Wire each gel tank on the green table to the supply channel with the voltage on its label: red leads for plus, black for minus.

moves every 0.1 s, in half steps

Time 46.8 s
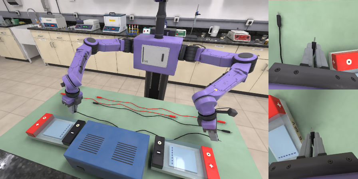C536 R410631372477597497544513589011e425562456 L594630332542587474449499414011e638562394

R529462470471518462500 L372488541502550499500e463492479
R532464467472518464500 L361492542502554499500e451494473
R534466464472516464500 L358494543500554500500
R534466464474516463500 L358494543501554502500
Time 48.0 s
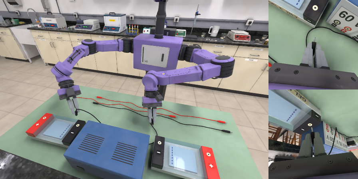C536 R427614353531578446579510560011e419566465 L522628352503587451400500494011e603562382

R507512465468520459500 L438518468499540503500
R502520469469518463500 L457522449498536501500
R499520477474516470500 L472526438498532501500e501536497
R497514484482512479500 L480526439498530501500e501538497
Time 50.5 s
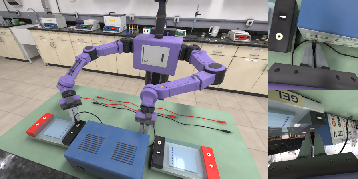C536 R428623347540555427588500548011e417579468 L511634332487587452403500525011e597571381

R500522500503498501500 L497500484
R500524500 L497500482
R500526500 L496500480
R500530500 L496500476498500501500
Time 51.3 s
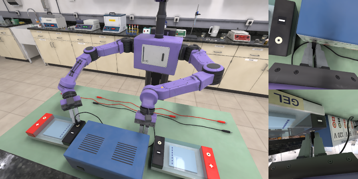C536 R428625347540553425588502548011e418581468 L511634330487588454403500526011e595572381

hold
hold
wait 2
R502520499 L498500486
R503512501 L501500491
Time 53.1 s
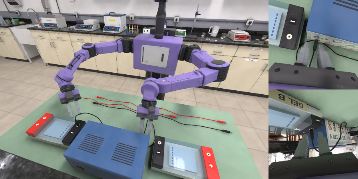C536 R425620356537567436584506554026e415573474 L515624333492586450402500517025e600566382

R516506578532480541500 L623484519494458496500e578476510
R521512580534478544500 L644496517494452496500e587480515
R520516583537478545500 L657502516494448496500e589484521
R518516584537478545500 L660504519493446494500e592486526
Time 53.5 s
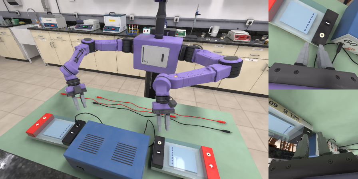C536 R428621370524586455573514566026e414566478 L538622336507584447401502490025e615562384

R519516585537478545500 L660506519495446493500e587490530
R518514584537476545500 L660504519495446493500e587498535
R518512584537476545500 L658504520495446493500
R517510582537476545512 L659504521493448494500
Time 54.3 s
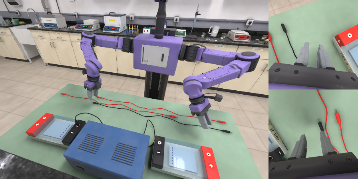C536 R433626399477597497543513589038e416556477 L595623344543579457427503432025e646563400

R499528533537476547500e531484435 L658504524495446493500e569534566
R494530518535478546500e538486425 L651506523495446493500
R495526509528482536500 L629518521493448494500
R495518504519488524500 L597534518493448494500
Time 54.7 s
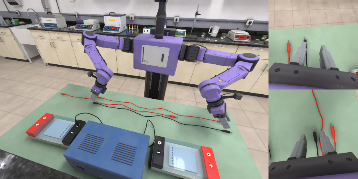C536 R433631403451586512528503596038e421554465 L621625348557576470452501412037e657569412

R496510502510494513500 L557540512496456495500
L525538507496466495500
L506524504
L501512502499492498500
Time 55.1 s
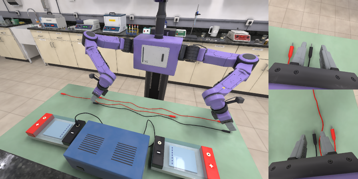C536 R432632403445582514525500597038e423553462 L628631349565574482473500404037e656569410

hold
hold
hold
R494506502500500500481 L500502500500500500481
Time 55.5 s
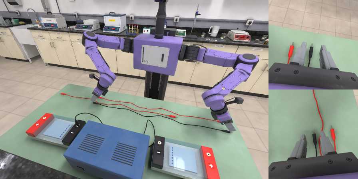C536 R432632403445583514525500597038e423553462 L628632349565574482474500403037e656569410

R488512503 L500506500
R479524507500502500500 L501514502
R468532507 L499520503
R468538507499502498500 L499526503
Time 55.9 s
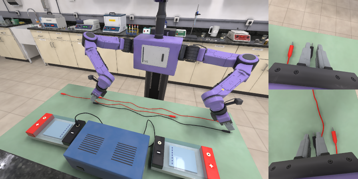C536 R429636404445583515526500597019e422555463 L628634350565574482474500403018e656569409

R473538507 L498528501
R484532504e493524503 L500526500
R496526502 L501524502
R510516498 L501520502
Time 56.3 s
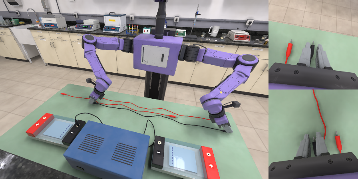C536 R426642405446583515526500597019e421559464 L628639350565574482474500403018e655570408

R520508496 L499518503
R526502495 L498516501
R528500495 L500514500
R525500493 L502510499501500502500
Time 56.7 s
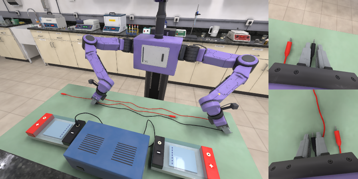C536 R429643404446583515526500597019e422559461 L628642350565574482474500403018e654570408

R524502494 L500506500
L500504500
R508502499
hold
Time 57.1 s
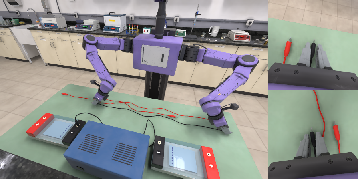C536 R432643403446583514526500597019e424558459 L628642350565574483474500403018e654570408

hold
R502502499500500500481 L500502500500500500481
hold
R499502498
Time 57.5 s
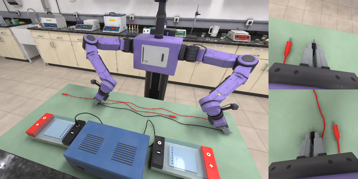C536 R433643403446583514526500597011e424558459 L628642350565574482474500403011e654570408

hold
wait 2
R499492498500496500500 L500492500500498504500
R499478498500490500500 L497478499498496512500
R500454496500480500500e487488525 L493456499496490521500
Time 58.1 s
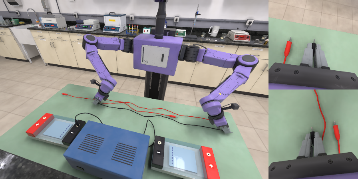C536 R433642403446583513524500597011e424558460 L628641350563576483475499403011e655570409

R508438492500470500500 L482438499494486531500
R526438478500458500500 L452436494493482540500
R544450462500450500500 L418444487492480547500
R567468443500444500500e515496479 L384460478491478551500
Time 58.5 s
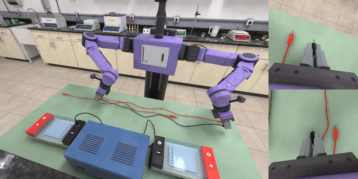C536 R437631400444583500500500600011e422554463 L621630349546588485486490401011e657569412

R581482431500442500500e520506465 L361470470491476556500
R591490427500440500500e522512460 L348472469490476559500
R592490426500438500500e526512459 L345472468491476560500
R593490428500438500500e525516461 L343470469489476561500
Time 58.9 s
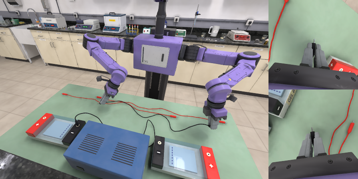C536 R452628387447583481464499593011e427556456 L595625344516597484506483402011e651564405

R591492427498438501500e524518464 L343470467489476561500
R577496426497440499500e518524471 L343470467488476559500e465496469
R562502426497442499500e513528479 L344468466490476559500e464498467
R540506424499444498500e505532487 L344466466490476559500e460500467
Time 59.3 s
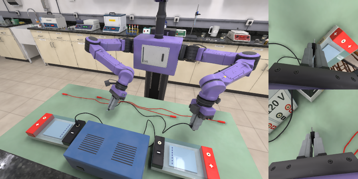C536 R466627374458583463433499574011e430559450 L567620338483596478527483405011e644562399

R522512425499446498500e499534494 L345464464489476561500e461502469
R505518426499448498500e495536498 L350470464488476559500e459506470
R495522426497450499500e494536501 L361476464488476559500e460512472
R487524429498454501500e494534501 L392496461490478554500e472522479
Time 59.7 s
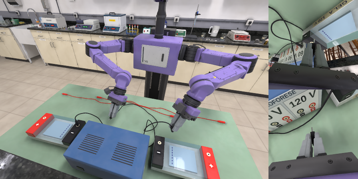C536 R469630360473583452413499549011e430565449 L541614331455583468546490412011e636562393

R485522435498458501500e497534499 L427516461492480547500
R487518449498468501500e498524501 L462528466494486537500
R491512465499478498500 L483526475494490527500
R495506483499488498500 L495518487
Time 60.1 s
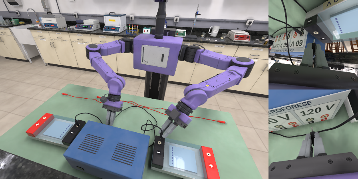C536 R467634351483583446404499529011e430570448 L531617325440569460555500417011e634568391

hold
L500502500
hold
R500502500
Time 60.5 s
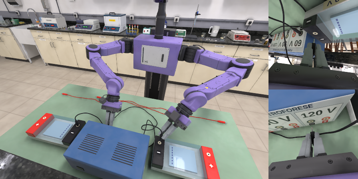C536 R467634350485583446404500526011e430570449 L530618324439567458556500417011e634568391

hold
hold
L500502500
R499500498
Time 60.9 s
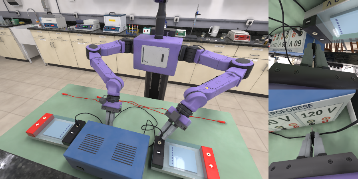C536 R467634350485583446404500527011e430570448 L530618324439567458556500417011e634568391

R498500496 L500506500
R499500492 L500508500
R498500490 L500512500
R497500488 L500514500
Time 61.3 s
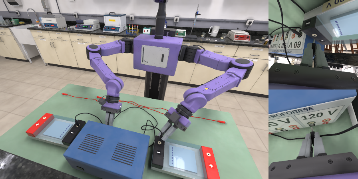C536 R466634348485583446404500527011e431570448 L530620324439567458556500417011e634569391

R497500488 L500514500
R497500488 L498514501
R497500488 L499514503
R495500489 L501514502
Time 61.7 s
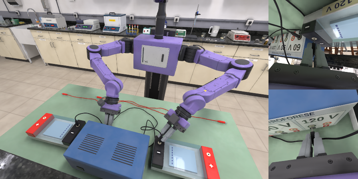C536 R466634346485583446404500527011e432570447 L530623324439567458556500417011e634570391

R495500489 L500512500
R497500488 L500512500
R497500488 L500514500
R496500486 L500518500
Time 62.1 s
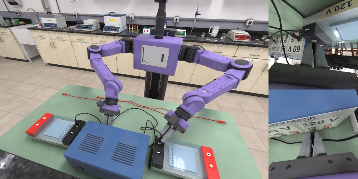C536 R465634345485583446404500527011e433571446 L530624324439567458556500417011e634570391

R496500484 L500520500
R496500484 L500520500
R496500484 L500524500502500499500
R494500481 L499526498
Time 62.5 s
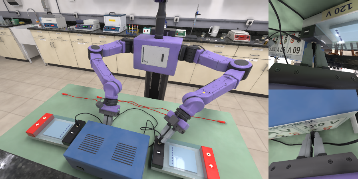C536 R465634343485583447404500527011e434571445 L530625325438566457557499418011e634571391

R495500478 L499530498
R494500476 L499528498
R495500478 L500530500
R493502479 L500532500
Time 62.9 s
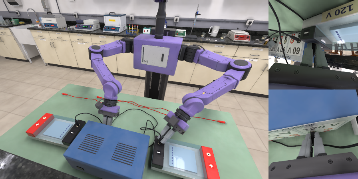C536 R465634342485584447404500527011e435571444 L530626325437564456557499418011e634571391

hold
R493502479
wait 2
R496502486e495506504 L500522500
R497502493e493506505 L500514500
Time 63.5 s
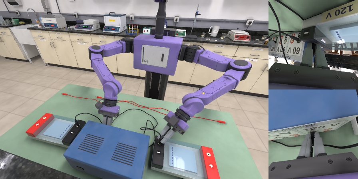C536 R465634342485584447404500527011e435571444 L530626325437564456557499418011e634571391

R498502496 L501508502
R499502498496500502515 L501504502505500496515
R500502500
hold
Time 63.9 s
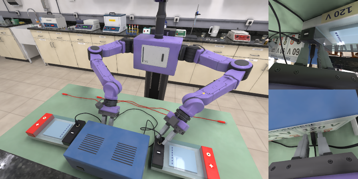C536 R465634342485583446404500527026e434571444 L531626325438567458557500418026e634570391

L500498500
L501496502
R500490504 L506490504501502497500
R502478510500502500500 L515482511501504493500
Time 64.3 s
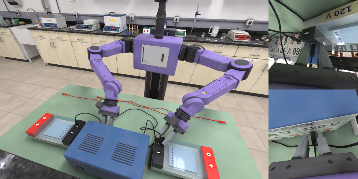C536 R465634343485583446404500527026e434571445 L531626325439567458556500417026e634570391

R500458522500508500500 L529466522502508484500
R495444535500512500500 L538456534501512478500
R470446552500520500500e469470535 L542464547504516468500e519478514
R443460566500528500500e459476548 L540482557505518461500
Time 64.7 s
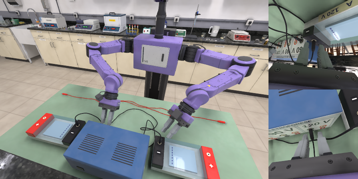C536 R463625348481582447406500533026e431566448 L537619330445575463551494414026e638566393

R410482580500538500500e450484562 L535502566506520454500
R390496588500544500500e448488572 L532510569507522451500
R379504593500546500500e449494578 L532514571507524449500
R377504594501548502500e455494578 L535516572507524449500
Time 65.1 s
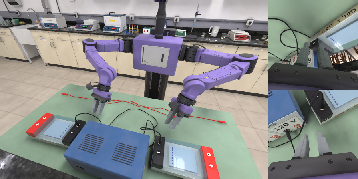C536 R448623361470582451415500552026e422564461 L542620340462588471538486409026e638562394

R378504596503548501500e458502581 L535516572506524447500
R378504596503548501500 L535516572508524447500
R376504596501548502500 L534512570508524447500
R376504596501548502500 L536512569509522449500
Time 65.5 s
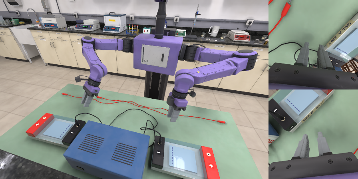C536 R424624380456582464436500577026e415564475 L549623355490597479516481403026e633557392

R378504597501548502500e478508581 L536512569507522449500
R380504597500548500500e483516577 L536510569507522449512
R379506599500548500500e487518573 L535510568507524449500
R378504597501548502500e490516574 L534510564506524447500
